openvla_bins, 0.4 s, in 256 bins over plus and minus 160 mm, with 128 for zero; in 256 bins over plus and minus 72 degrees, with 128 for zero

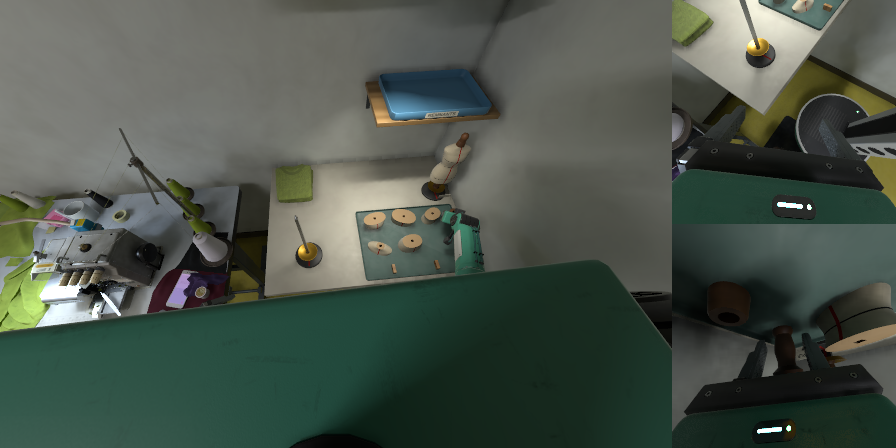R 521 -35 1035, 23 -18 96, -94 -29 17, 52. L -286 270 666, 50 -3 87, 53 80 -28, 110. Base. Camera 916, -1 -49 -87

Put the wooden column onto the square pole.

128 128 128 128 128 128 28 128 128 128 128 128 128 255 128 128 128
